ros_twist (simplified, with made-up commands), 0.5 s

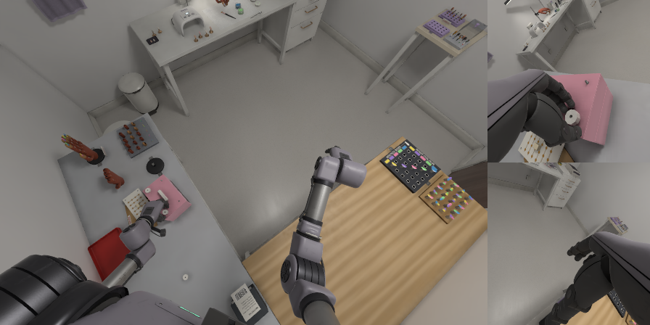R 597 -185 315, 0 0 -100, 100 0 0, 96, tips 15 -12 123, 26 105 124, 5 106 125, -16 106 122, -40 102 103. L 176 402 134, -1 0 -100, -93 -36 0, 32, tips 15 -23 125, 23 -70 126, 5 -70 125, -11 -40 66, -27 -38 59. Base. Camera 212 21 1052, 34 14 -93, 38 -93 0

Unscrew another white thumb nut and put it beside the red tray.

right_twist: {linear: {x: 0.000, y: 0.000, z: 0.000}, angular: {x: 0.00, y: 0.00, z: 0.00}}
right_gripper: {position: 0.096}
right_thumb: {thumb_x: 0.000, thumb_y: 0.000, thumb_z: 0.000}
right_index: {index_x: 0.000, index_y: 0.000, index_z: 0.000}
right_middle: {middle_x: 0.000, middle_y: 0.000, middle_z: 0.000}
right_ring: {ring_x: 0.000, ring_y: 0.000, ring_z: 0.000}
right_little: {little_x: 0.000, little_y: 0.000, little_z: 0.000}
left_twist: {linear: {x: -0.002, y: -0.001, z: -0.002}, angular: {x: 0.01, y: -0.01, z: -1.01}}
left_gripper: {position: 0.032}
left_thumb: {thumb_x: 0.000, thumb_y: 0.000, thumb_z: 0.000}
left_index: {index_x: 0.000, index_y: 0.000, index_z: 0.000}
left_middle: {middle_x: 0.000, middle_y: 0.000, middle_z: 0.000}
left_ring: {ring_x: 0.000, ring_y: 0.000, ring_z: 0.000}
left_little: {little_x: 0.000, little_y: 0.000, little_z: 0.000}
cmd_vel: {linear: {x: 0.000, y: 0.000}, angular: {z: 0.000}}
